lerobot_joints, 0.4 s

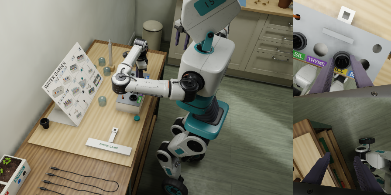R joints 131 82 -110 135 -71 101 -22, 290 -321 190, 0 -1 -100, -97 25 0, 60. L joints 90 28 -85 109 -88 95 -53, 394 72 121, -1 -1 -100, 71 -70 0, 41. Torso joints 325. Base. Camera -142 1102 1148, 29 -64 -71, -88 -47 6
{"right_j1.pos": 131.3, "right_j2.pos": 82.0, "right_j3.pos": -109.8, "right_j4.pos": 134.9, "right_j5.pos": -71.3, "right_j6.pos": 101.1, "right_j7.pos": -21.6, "right_grip.pos": 47, "left_j1.pos": 90.3, "left_j2.pos": 27.6, "left_j3.pos": -84.7, "left_j4.pos": 109.4, "left_j5.pos": -87.5, "left_j6.pos": 94.6, "left_j7.pos": -52.7, "left_grip.pos": 32, "t1.pos": 325.0, "forward.pos": 0.0, "left.pos": 0.0, "turn_left.pos": 0.0}

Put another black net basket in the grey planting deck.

{"right_j1.pos": 131.3, "right_j2.pos": 82.0, "right_j3.pos": -109.8, "right_j4.pos": 134.9, "right_j5.pos": -71.3, "right_j6.pos": 101.1, "right_j7.pos": -21.6, "right_grip.pos": 47, "left_j1.pos": 88.5, "left_j2.pos": 27.7, "left_j3.pos": -86.1, "left_j4.pos": 109.6, "left_j5.pos": -89.9, "left_j6.pos": 93.0, "left_j7.pos": -52.7, "left_grip.pos": 31, "t1.pos": 325.0, "forward.pos": 0.0, "left.pos": 0.0, "turn_left.pos": 0.0}
